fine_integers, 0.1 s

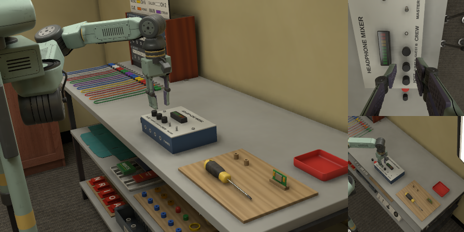R 612 62 128, 0 0 -100, -100 5 0, 36. Base. Camera -8 -1182 576, 44 83 -34, 86 -50 -8
61211,6249,12796,-21624,22767,31,3585,0,0,0

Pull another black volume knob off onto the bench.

61060,4052,11796,-21660,22814,-16,3585,-3,3,1
